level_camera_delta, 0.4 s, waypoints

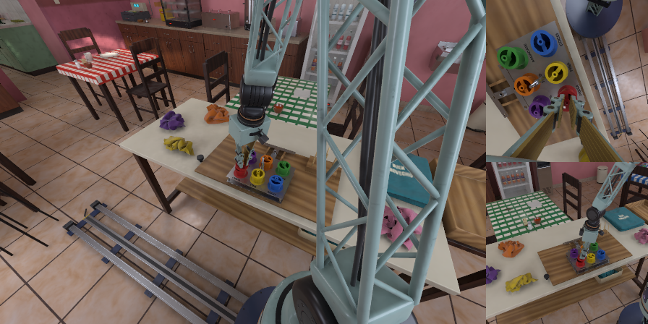R 0 559 574, -11 98 16, -84 0 -54, 13. Base. Head -22 44. Camera 700, 0 70 71, 100 0 0

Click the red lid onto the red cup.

R499505500500500500487 B500500500 E501500
